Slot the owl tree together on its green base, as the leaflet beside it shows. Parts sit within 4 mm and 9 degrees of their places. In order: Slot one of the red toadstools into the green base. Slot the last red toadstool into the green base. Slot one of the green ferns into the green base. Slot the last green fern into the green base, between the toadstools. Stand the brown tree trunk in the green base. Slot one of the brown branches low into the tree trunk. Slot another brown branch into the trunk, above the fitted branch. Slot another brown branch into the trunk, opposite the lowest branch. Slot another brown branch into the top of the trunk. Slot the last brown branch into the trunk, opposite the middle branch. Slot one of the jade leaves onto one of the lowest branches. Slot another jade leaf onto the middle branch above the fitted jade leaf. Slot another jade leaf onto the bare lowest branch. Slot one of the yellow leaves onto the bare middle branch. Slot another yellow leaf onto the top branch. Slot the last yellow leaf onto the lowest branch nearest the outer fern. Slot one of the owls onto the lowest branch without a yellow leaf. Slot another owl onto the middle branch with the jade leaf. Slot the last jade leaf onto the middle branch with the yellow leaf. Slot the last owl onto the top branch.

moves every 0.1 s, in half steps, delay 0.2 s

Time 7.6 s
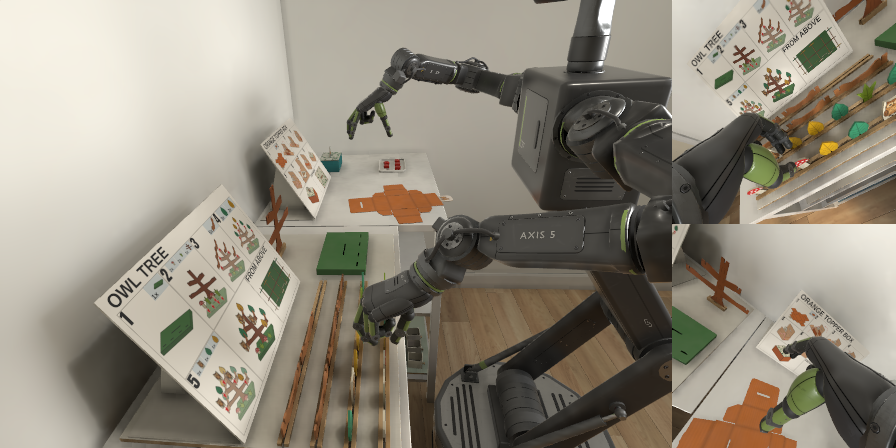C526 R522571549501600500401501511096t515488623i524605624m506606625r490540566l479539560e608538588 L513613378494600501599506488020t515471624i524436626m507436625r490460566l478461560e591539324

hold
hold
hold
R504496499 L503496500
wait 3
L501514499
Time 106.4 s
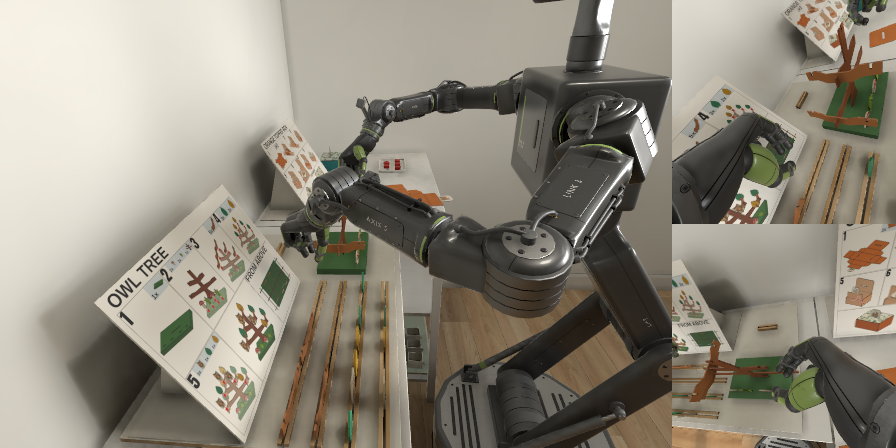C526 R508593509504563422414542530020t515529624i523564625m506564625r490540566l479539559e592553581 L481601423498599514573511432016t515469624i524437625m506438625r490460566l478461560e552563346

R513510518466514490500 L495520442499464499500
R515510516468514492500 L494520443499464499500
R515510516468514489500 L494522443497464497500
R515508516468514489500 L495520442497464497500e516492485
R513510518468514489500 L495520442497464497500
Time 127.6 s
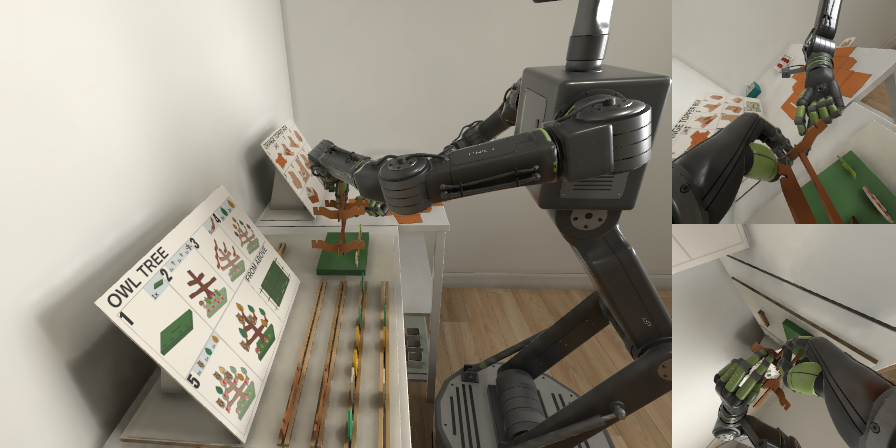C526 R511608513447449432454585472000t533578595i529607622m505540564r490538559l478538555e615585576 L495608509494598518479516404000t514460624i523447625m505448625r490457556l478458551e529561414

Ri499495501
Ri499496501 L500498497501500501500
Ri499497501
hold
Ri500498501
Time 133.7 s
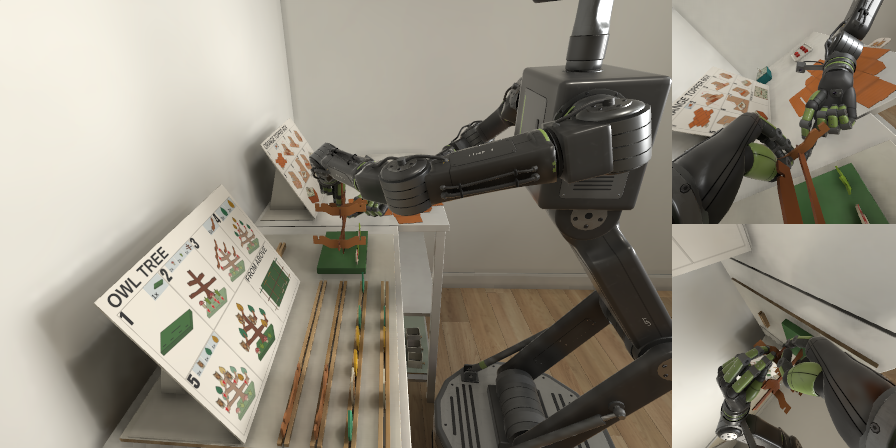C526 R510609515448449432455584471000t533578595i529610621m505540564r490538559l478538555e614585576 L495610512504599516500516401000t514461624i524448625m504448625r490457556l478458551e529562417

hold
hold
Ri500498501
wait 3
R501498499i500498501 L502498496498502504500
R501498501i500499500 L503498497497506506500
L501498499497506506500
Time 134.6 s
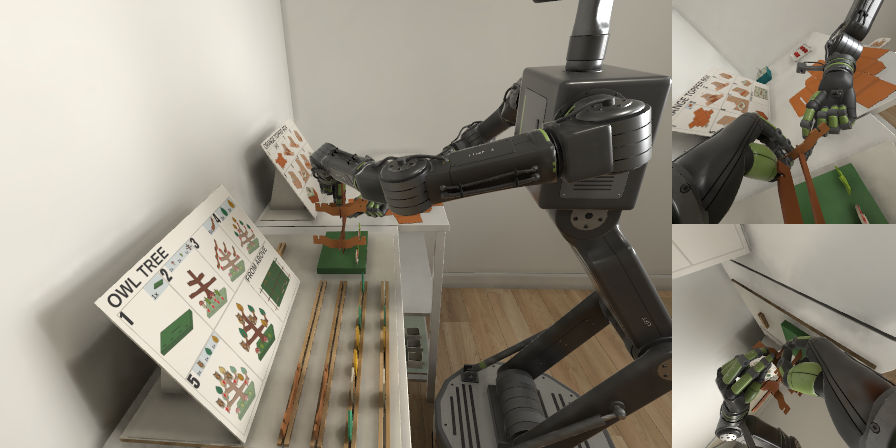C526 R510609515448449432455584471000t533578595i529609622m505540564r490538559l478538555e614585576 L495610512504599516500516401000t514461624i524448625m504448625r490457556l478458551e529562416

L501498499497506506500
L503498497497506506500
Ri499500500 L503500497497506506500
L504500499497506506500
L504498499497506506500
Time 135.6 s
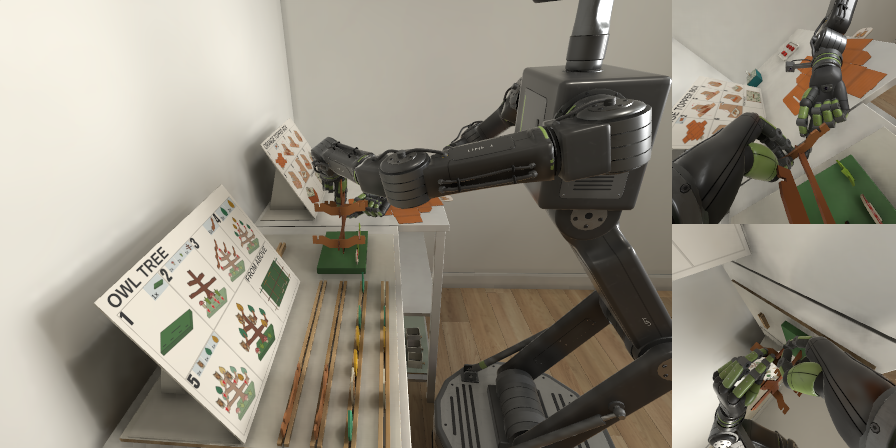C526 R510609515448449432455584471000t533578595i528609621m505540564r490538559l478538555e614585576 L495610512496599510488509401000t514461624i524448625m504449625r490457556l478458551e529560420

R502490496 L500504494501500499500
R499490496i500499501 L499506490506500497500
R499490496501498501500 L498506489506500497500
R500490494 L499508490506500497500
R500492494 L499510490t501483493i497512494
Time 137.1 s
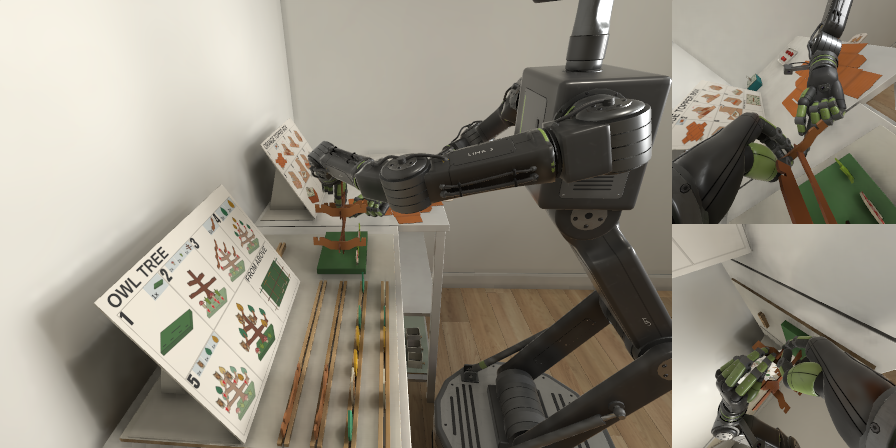C526 R510609515449449431455584471000t533578595i529608622m505540564r490538559l478538555e614585576 L495610511499599514486514402000t514460624i524447625m504449625r490457556l478458551e530562418

Ri499498501
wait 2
R502498496i500499501 L502500496500500503500
R497498494 L500500497496502504500
R495500494i501500500 L500498497494504505500
L501498499493504507500t500484494i497513495
Ri500501499 L501498499493504507500
Ri500502499 L503498497491504505500
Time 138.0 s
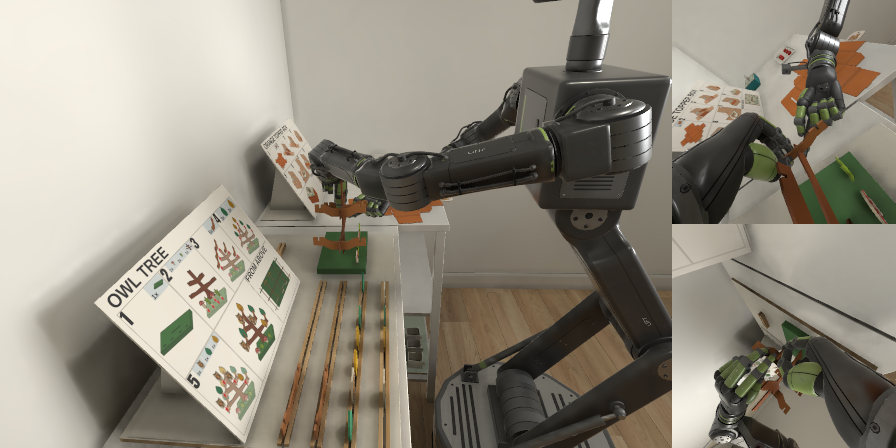C526 R509609515449449431455584471000t533578595i529608622m505540564r490538559l478538555e613586575 L495610511496599511484510402000t514461624i524447625m504449625r490457556l478458551e530560420

R503496497 L503500497493504504500
R503492497 L502502496
R502488496 L500504492503502500500
R502488496 L499506490t500483493i496513494m501509495
R502492496 L499506490501500499500
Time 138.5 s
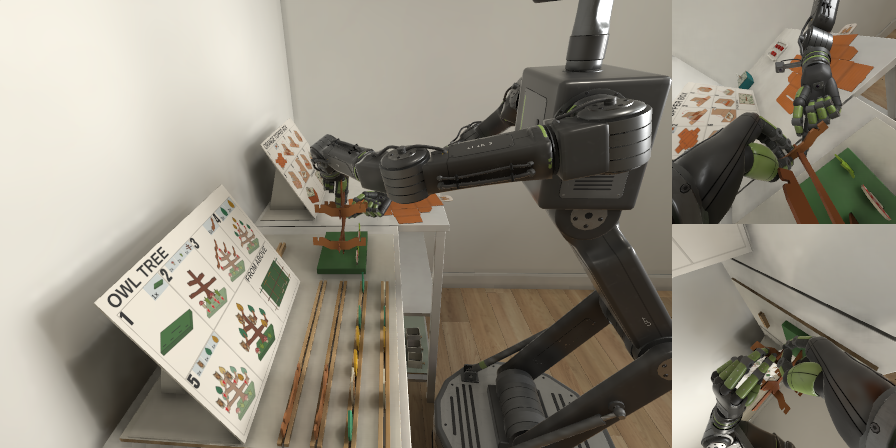C526 R509609515448449431455584471000t533578595i529610621m505540564r490538559l478538555e613585576 L495610512493600506481505402000t514461624i524448625m504449625r490457556l478458551e530559422

R502492496 L500506492501500499500
R503492497499500499500i499497501 L499506493503500497500
R503492497 L499508493i498512495m501509495
R502492496i499495502 L500508492503500500500
R502498496 L500504492503500500500
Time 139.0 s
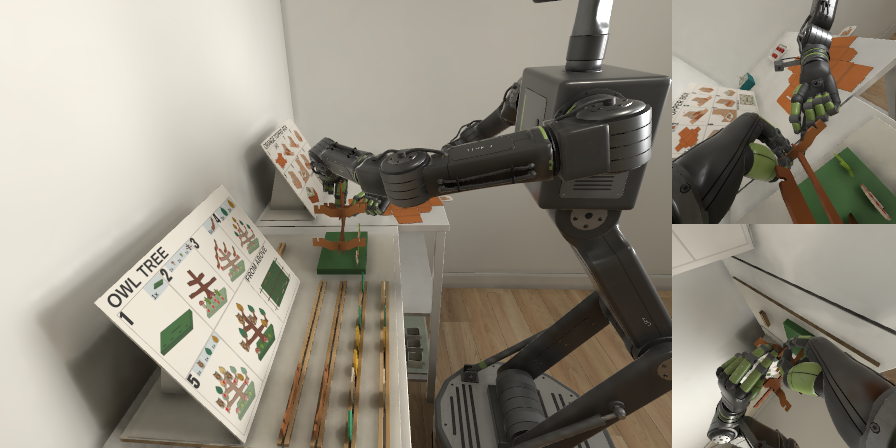C526 R510607514448449432455585471000t533578595i529613620m505540564r490538559l478538555e614584576 L494611511495600509481508402000t514461624i522447625m505449625r490457556l478458551e530561422

R502504496i499494503 L500500494i499512495m500508496
R504508499i499494502 L500496494e497494503
R504508502 L502494496
R504504502i500496501 L502494496t499484493i497513494m498507496
Ri501501500 L502496496
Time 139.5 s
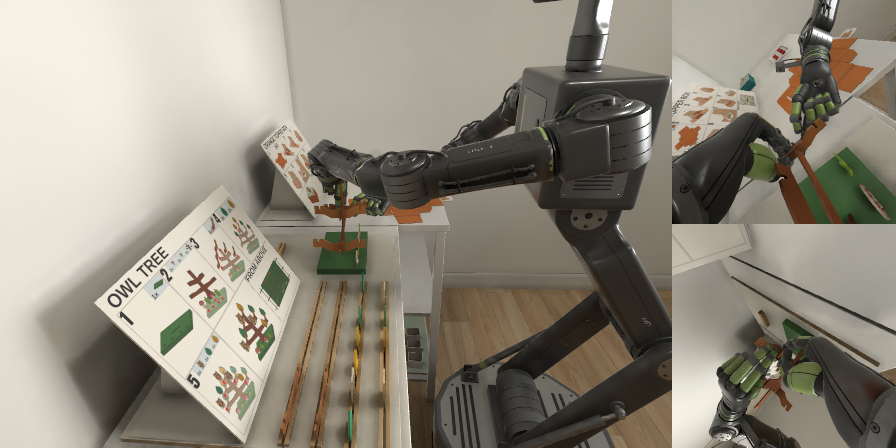C526 R510609514448449432455584471000t533578595i528608622m505540564r490538559l478538555e614585576 L494611511496599510481509402000t515460624i523447625m508448625r490457556l478458551e530560421

Ri501503499
Li499512495m499508495
Ri500502499
hold
hold
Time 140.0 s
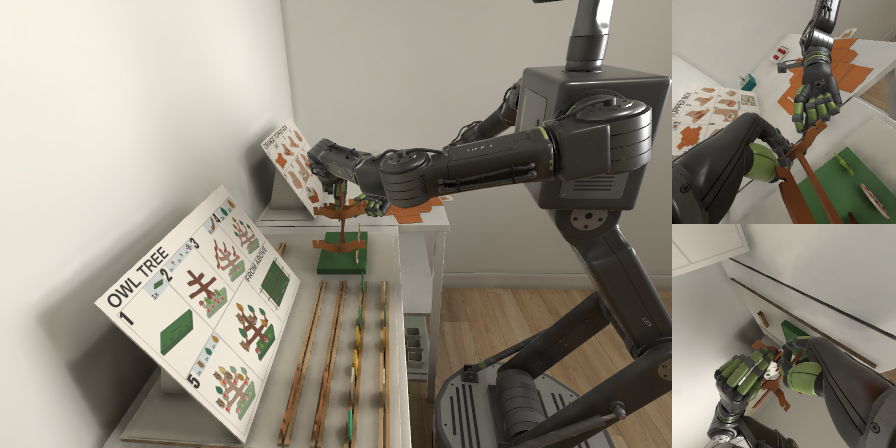C526 R510609515448449432455584471000t533578595i529609621m505540564r490538559l478538555e614585576 L494611511496599510481509402000t514461623i523447625m506448625r490457556l478458551e530560420

L502498496500502500500t499486495i497511496m499507496
Lt500494498i499504498m500503498
Lt500501500i500499500m500499500
Lt500503500i500497500m500497500
Lt499505500i500496500m500496500
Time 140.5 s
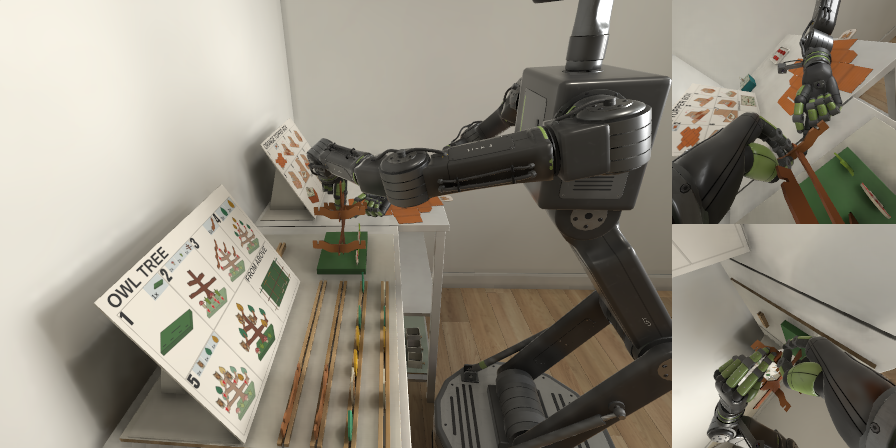C526 R510609515448449432455584471000t533578595i529610621m505540564r490538559l478538555e614585576 L494611511496599510480509402000t515461623i524447626m507448625r490457556l478458551e530560421

L503494497t499508501i500491500m500490500r500501504l500501503
L499484499t500506500i500491499m500492500
L492470500t501503501i500494500r500502507l501502506
L486454499500498500500i499499500l501501503
L485442492500496500500r500500504
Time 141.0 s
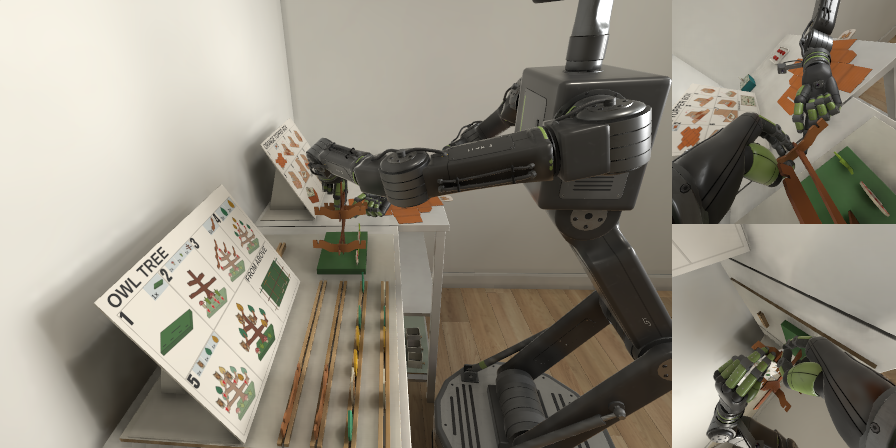C526 R510609515448449432455584471000t533578595i529610621m505540564r490538559l478538555e614585576 L493609510496599510480509402016t514469624i524437625m507438625r490458559l478459553e530558421

L487436466500488500500r500500502l500500502
L491436435501480499500r500500502e481468417
L495438415501476499500e483466399
L499444411503476497500r500500502l500500502e491468399
L499452416502476496500r500501501e501478409
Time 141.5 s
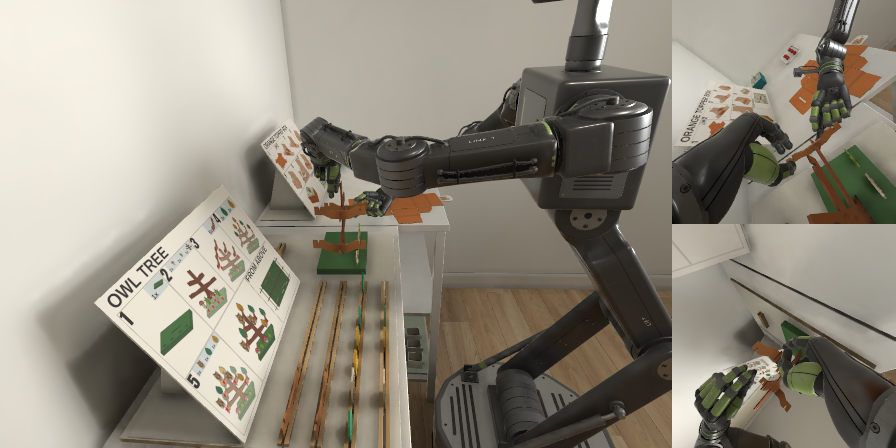C526 R510609515448449432455584471000t533578595i529610621m505540564r490538559l478538555e614585576 L490594502495599510491509401016t515469625i523438625m507437625r490459565l478460557e526550407

L499462419500476497500e505478420
L498472418500474497500
L498482409500472497500
L498496401500472497500
L497506397501470499500
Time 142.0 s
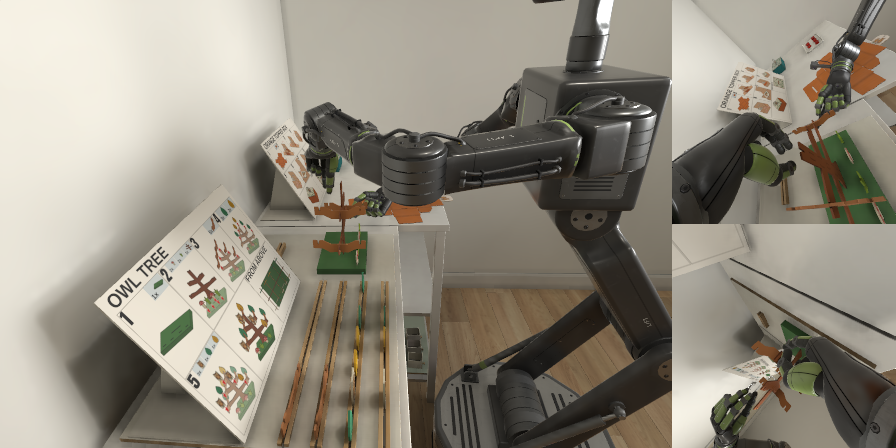C526 R510609515448449432455584471000t533578595i529610621m505540564r490538559l478538555e614585576 L489583479495599510515510402016t515469625i523438625m507437625r490460566l478460559e528545382

L497516394503468497500e538500411
L497524394502468496500
L499526395500470497500
L499526395500470497500
L499526395500468497500
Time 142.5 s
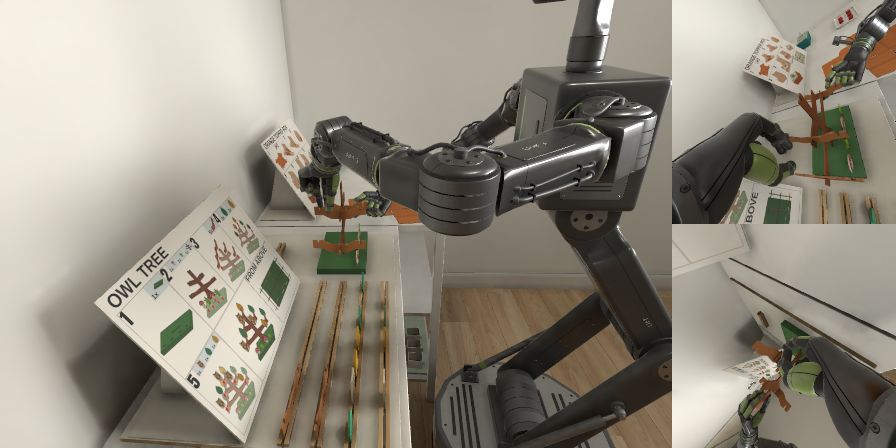C526 R510609515448449432455585471000t533578595i529610621m505540564r490538559l478538555e614585576 L488587451495599510543511410016t515469625i523438625m507437625r490460566l478460559e539545358

L497526397500468497500
L497526397500470497500e558498442
L497524397501470499500
L497524397503468497500
L499526395502468496500
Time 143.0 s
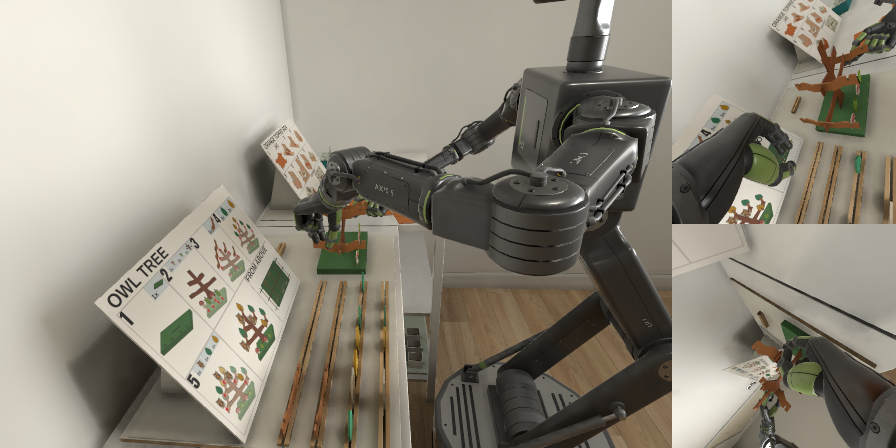C526 R510609515448449432455585471000t533578595i529610621m505540564r490538559l478538555e614585576 L487595423494599509567511426016t515469625i523438625m507437625r490460566l478460559e555546341

L497526397500468497500
L497526397500468497500
L497526397500468497500
L497524397500468497500
L499526398500470497500
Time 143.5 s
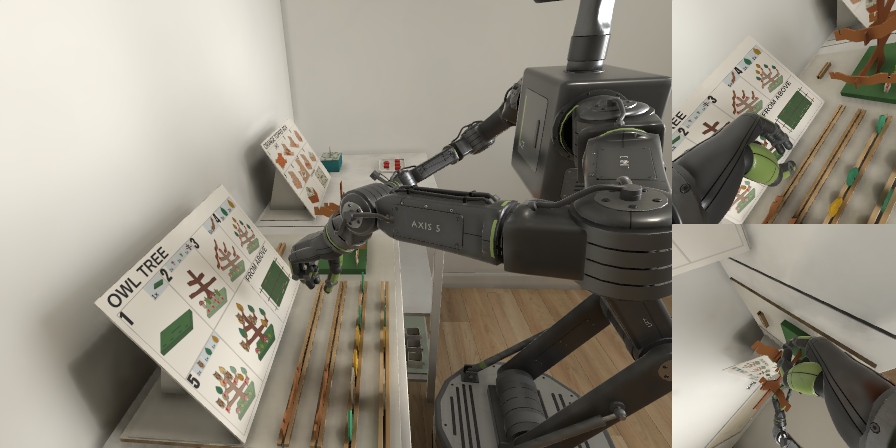C526 R510609514448449432455585471000t533578595i529610621m505540564r490538559l478538555e614585576 L486602395495599509586509450016t515469625i523438625m507437625r490460566l478460559e570547331

L499524398501470499500
L497524399500468497500
L498524404500470497500
L498528421501476499500
L500532441501482499500
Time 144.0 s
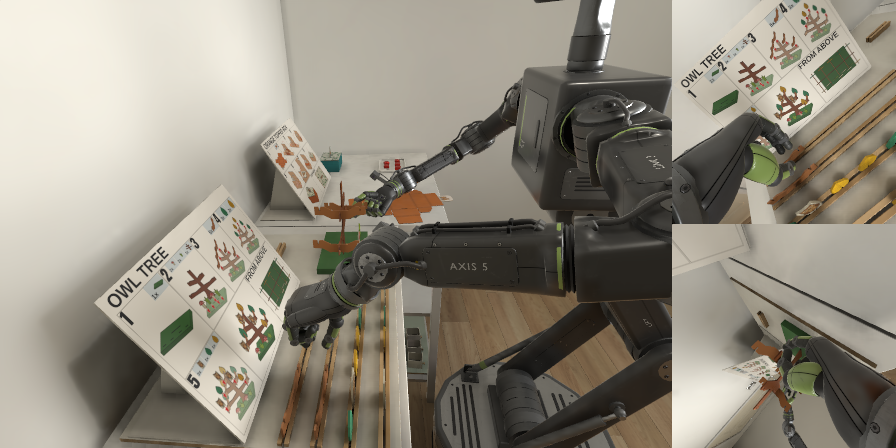C526 R510609514448449432455585471000t533578595i529610621m505540564r490538559l478538555e614585576 L485610367495599509597507477016t515469625i523438625m507437625r490460566l478460559e579546327

L500530467499490499500
L502526490
L501514501499498501500
hold
hold
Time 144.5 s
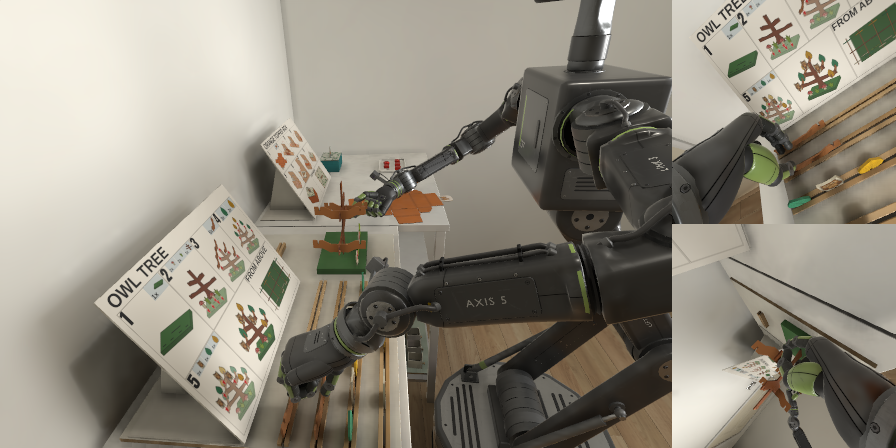C526 R510609514448449432455585471000t533578595i529610621m505540564r490538559l478538555e614585576 L484618356495600508599506488016t515469625i523438625m507437625r490460566l478460559e579547327

hold
hold
L501498501
L501498504
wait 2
L503496503
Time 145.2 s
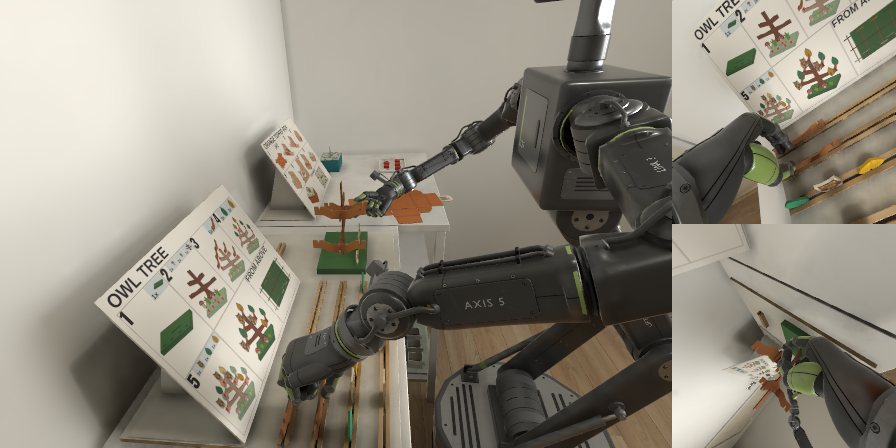C526 R510609514448449432455585471000t533578595i529610621m505540564r490538559l478538555e614585576 L484618356495600508599506489016t515469625i523438625m507437625r490460566l478460559e579547327

hold
L501498501
L504512502
L508528503
L507536502
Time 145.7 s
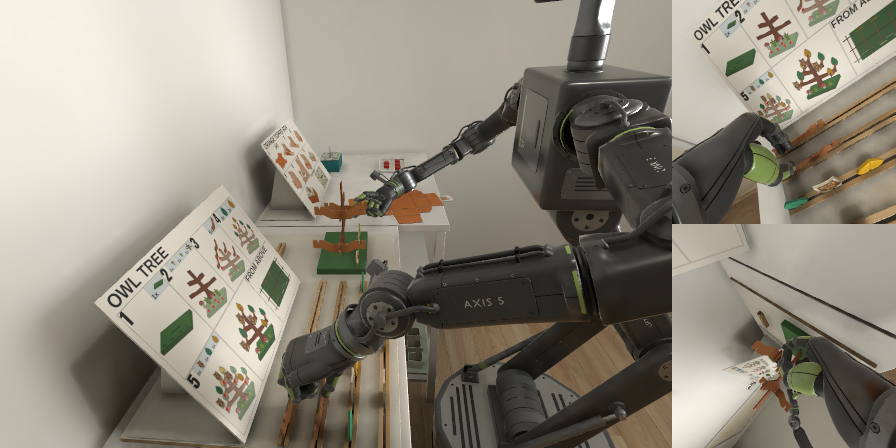C526 R510609514448449432455585471000t533578595i529610621m505540564r490538559l478538555e614585576 L485619356495600508599506489016t515469625i523438625m507437625r490460566l478460559e579547327

L504536502
L503530500
L503522500
L501510501
hold
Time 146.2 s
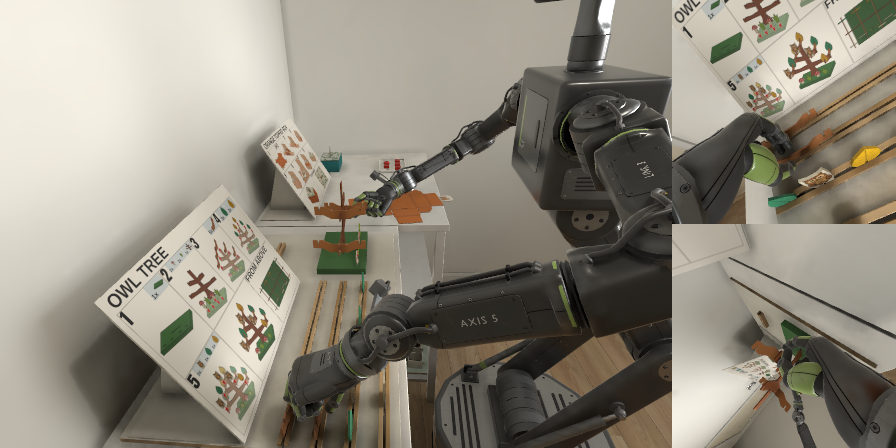C526 R510609514448449432455585471000t533578595i529610621m505540564r490538559l478538555e614585576 L485628356495600508599506489016t515469625i523438625m507437625r490460566l478460559e577549328

hold
Lt500495500i500504500m500505500
Lt500494500i500505500
Lm500505500
Lt500495500i500505500m500505500
Lt500495500i500505500m500505500
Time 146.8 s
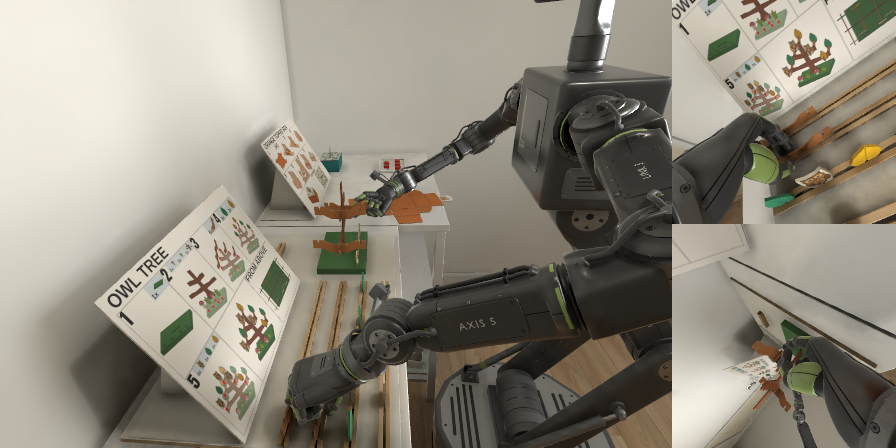C526 R510609514448449432455585471000t533578595i529610621m505540564r490538559l478538555e614585576 L485629357495600508599506489008t515464625i523441625m507442625r490460566l478460559e576549329

Lt500495500i500505500m500505500
Lt500498500i500504500m500503500
Lt501491497i499503499m499503498
L503496500t501483493i499506497m499506496r500500497l501500498
L503488500t502478490i498508495m499508494
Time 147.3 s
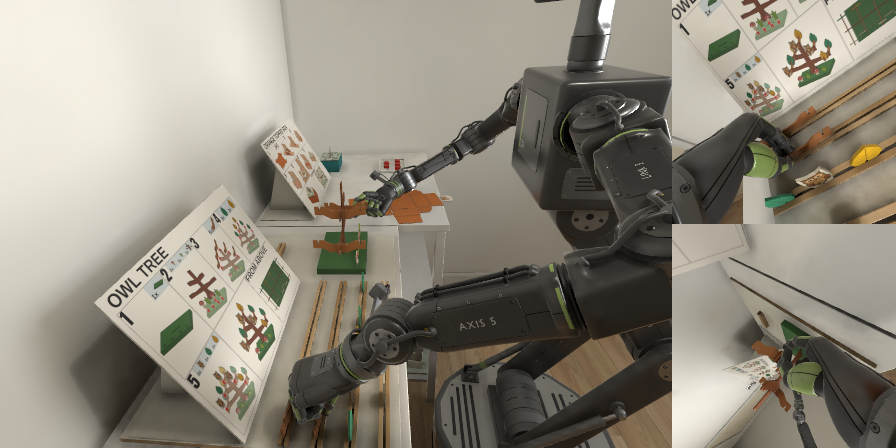C526 R510609514448449432455585471000t533578595i529610621m505540564r490538559l478538555e614585576 L485629357495600508599506489000t515462625i524446626m507446626r490460566l478460559e576549329

L501474501t502480491m499509495l501500497
L501466501i498510496m499510495r500500497
L501462501l500500498
L501466501r500500497l500500498
L503476500
